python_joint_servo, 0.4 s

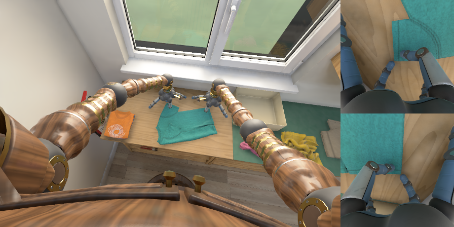R joints 17 38 -53 43 31 -71 45, 743 -195 859, 0 0 -100, 90 -44 0, 29, tips 0 -24 178, 146 0 158, 0 25 179, -146 0 158. L joints 17 52 -96 43 65 -59 63, 736 129 859, 0 -1 -100, -89 -46 0, 29, tips 0 24 178, 146 0 157, 0 -25 179, -146 0 158. Torso joints 670. Base. Camera 102 10 1896, 46 7 -88, 15 -99 0
right.servo_j([0.294, 0.663, -0.929, 0.754, 0.544, -1.240, 0.783])
right.gripper.move(0.029)
right.move_thumb(0.000, -0.024, 0.178)
right.move_index(0.146, 0.000, 0.158)
right.move_middle(0.000, 0.025, 0.179)
right.move_ring(-0.146, 0.000, 0.158)
left.servo_j([0.293, 0.902, -1.668, 0.756, 1.131, -1.035, 1.095])
left.gripper.move(0.029)
left.move_thumb(0.000, 0.024, 0.178)
left.move_index(0.146, 0.000, 0.157)
left.move_middle(0.000, -0.025, 0.179)
left.move_ring(-0.146, 0.000, 0.158)
torso.move(0.670)
base.move(0.000, 0.000, 0.000)

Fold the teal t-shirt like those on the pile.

right.servo_j([0.298, 0.657, -0.932, 0.762, 0.537, -1.239, 0.788])
right.gripper.move(0.019)
right.move_thumb(0.000, -0.020, 0.179)
right.move_index(0.146, 0.000, 0.157)
right.move_middle(0.000, 0.019, 0.179)
left.servo_j([0.297, 0.899, -1.673, 0.765, 1.122, -1.033, 1.105])
left.gripper.move(0.021)
left.move_thumb(0.000, 0.020, 0.179)
left.move_middle(0.000, -0.021, 0.179)
left.move_ring(-0.146, 0.000, 0.157)
